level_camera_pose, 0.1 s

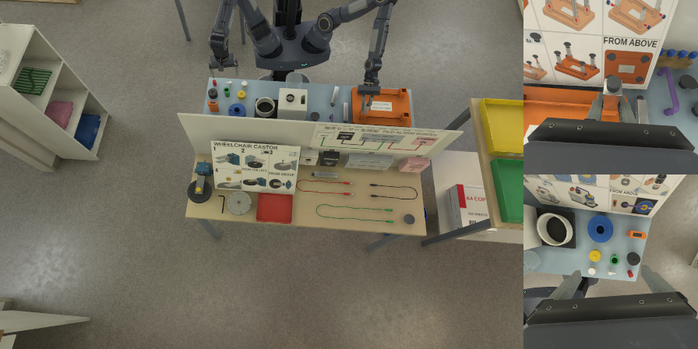R -204 1316 1061, 0 100 0, -99 0 -12, 110. L 550 1466 947, -6 67 -74, -100 0 8, 25. Base. Camera 1570, -1 93 36, 100 1 0
R449829515500600500401500488110 L638867487494567426400500508025 B500500500

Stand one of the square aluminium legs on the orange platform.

L638867487494567426400500508044
